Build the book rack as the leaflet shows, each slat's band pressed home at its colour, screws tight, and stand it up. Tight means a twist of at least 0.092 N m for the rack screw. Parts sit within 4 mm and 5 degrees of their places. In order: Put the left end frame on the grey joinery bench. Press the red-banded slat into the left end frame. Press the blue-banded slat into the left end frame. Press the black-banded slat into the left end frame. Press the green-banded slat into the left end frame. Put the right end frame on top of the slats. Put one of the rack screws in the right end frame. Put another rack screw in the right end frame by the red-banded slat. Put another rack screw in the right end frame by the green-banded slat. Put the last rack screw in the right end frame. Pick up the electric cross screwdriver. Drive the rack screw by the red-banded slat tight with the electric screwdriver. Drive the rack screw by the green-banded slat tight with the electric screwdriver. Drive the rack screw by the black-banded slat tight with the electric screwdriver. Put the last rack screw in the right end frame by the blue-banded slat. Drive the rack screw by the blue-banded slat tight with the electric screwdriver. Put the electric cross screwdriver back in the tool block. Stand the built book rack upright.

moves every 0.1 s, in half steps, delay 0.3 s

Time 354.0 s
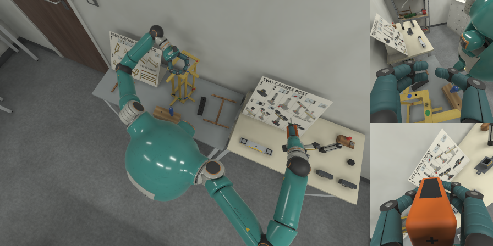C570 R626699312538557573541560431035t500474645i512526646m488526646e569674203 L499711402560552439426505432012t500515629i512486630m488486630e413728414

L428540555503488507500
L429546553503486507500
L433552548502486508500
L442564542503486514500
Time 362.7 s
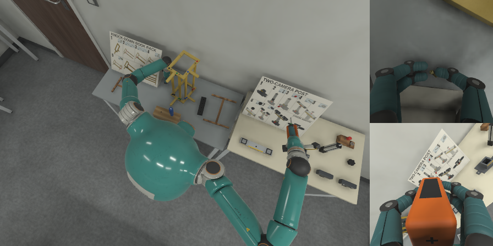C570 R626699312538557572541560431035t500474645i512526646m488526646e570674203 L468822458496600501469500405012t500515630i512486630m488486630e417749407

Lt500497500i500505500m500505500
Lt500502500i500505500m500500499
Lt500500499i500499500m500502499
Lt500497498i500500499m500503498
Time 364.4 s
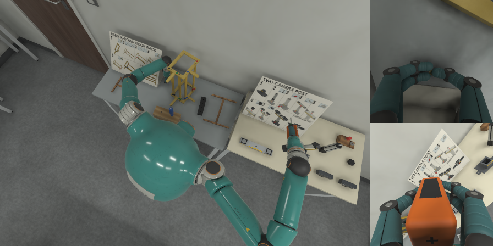C570 R626699312538557572541560431035t500474645i512526646m488526646e570674203 L468821458496600501469500405000t500509629i512495630m488491631e417749407

L500488500
L500488500
L500494500498500499500
hold
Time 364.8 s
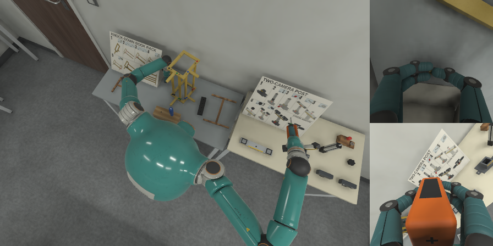C570 R626699312538557572541560431035t500474645i512526646m488526646e570674203 L468819458496600502469500405000t500509629i512495630m488491631e416748407

hold
Lt500498499m500505497
hold
hold
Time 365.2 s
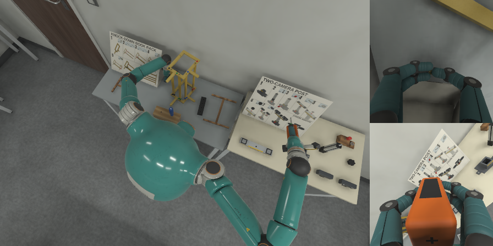C570 R626699312538557572541560431035t500474645i512526646m488526646e570674203 L468818458497600501470500405000t500509629i512495630m488491631e416747408

R492504502498494506500 L502482497
R483512503496488509500 L506466495
R478518504495482514500 L509462494499500497500
R473522504494478520500 L511464488499500494500
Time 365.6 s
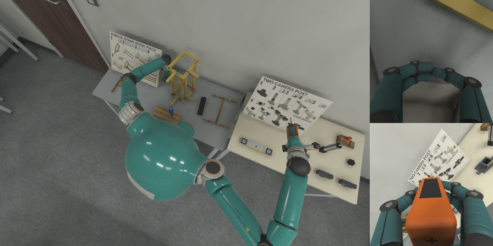C570 R626699312537558573541560431035t500474645i512526646m488526646e570674203 L468818458497600501470500405000t500510629i512495630m488491631e416747408

R469524506492474522500 L514466480496500485500
R468526507491474520500 L516470472493502478500
R468526507491474520500 L517468468493502475500
R468526507492474522500 L517464468493502471500
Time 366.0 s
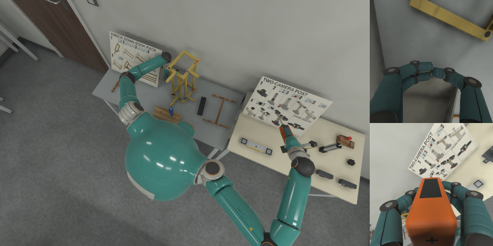C570 R620704313519565574543562435035t500474645i512526646m488526646e573677204 L471809456501600500469501405000t500510629i512495630m488491631e414745408

R468526507492474522500 L512458472496502471500
R467526509492472522500 L508452471498504472500
R468526507492474522500 L499446477500504471500
R468526507492474522500 L492440483503502471500
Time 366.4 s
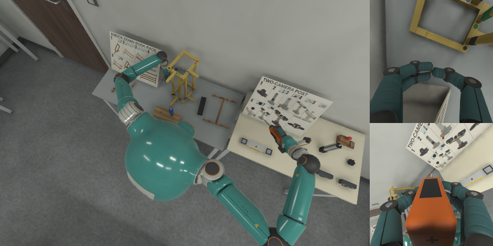C570 R612711314493570571545566440035t500474645i512526646m488526646e580679207 L475801449521598496468503405000t500510629i512495630m488491631e406744405

R468526507492474522500 L485434490506502473500
R470528508492474522500 L479430495511502474500
R473526508492476519500 L475428497514500476500
R474522506494480515500 L473426501513498477500
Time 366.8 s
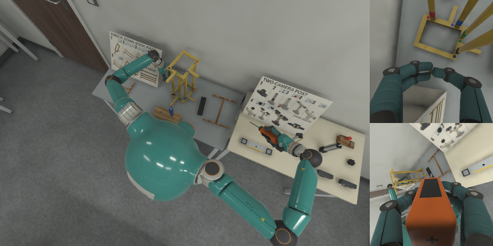C570 R604717316467570563546570446035t500474645i512526646m488526646e587681213 L475789444541591497468512406000t500510629i512495630m488491631e395741400

R479516505495484514500 L473424504512498479500
R486510503496488509500 L475424505514496480500
R493504503 L481422506514492483500
L484422509512490486500
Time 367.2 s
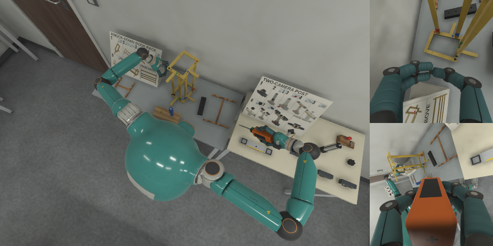C570 R598722317448567552545574450035t500474645i512526646m488526646e594683220 L470772444557582507471527408000t500510629i512495630m488491631e383736393

R500500500 L488420511510486490500
L492422512510482492500
L496424512512480496500t500498500m500506496
L501426513512478501500
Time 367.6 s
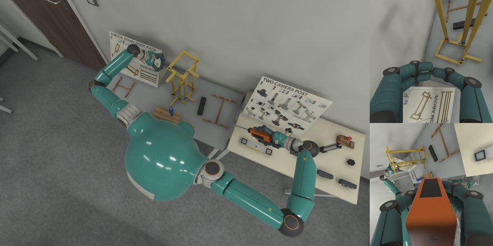C570 R597723318444566549545575451035t500474645i512526646m488526646e596683222 L466754446565574518481539410000t500510629i512495630m488491631e376733387

L504434512511476505500
L508444510510476510500
L513444506506476512500
L517444500504476512500
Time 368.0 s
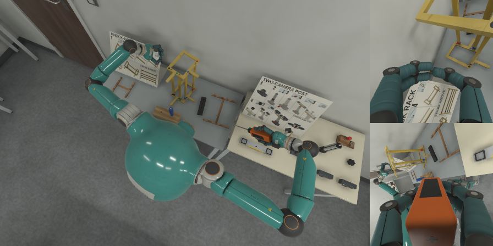C570 R596724318444566549545575451035t500474645i512526646m488526646e596683222 L466737449562570535496547412000t500510630i512495630m488492631e374727388

L525440493501476513500
L530440489496476512500t500498499m500505496
L524448490495480511500t500499499i500499500m500504497
L520460492497486508500
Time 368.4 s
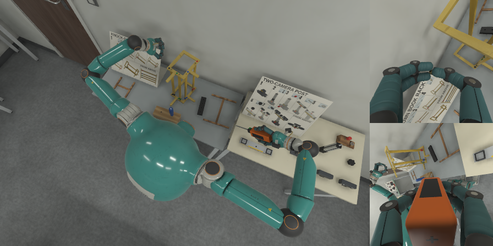C570 R597724318444567549545574450035t500474645i512526646m488526646e596683222 L469724450548573549508551415000t500510630i512495630m488492631e377711392

L511478495498494503500
hold
hold
hold
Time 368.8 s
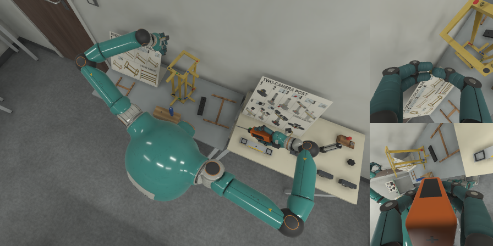C570 R597724318444566549545574451035t500474645i512526646m488526646e596683222 L474714448535578552515550415000t500510630i512494630m488492631e384684392

hold
hold
hold
hold
L511498498506504495500
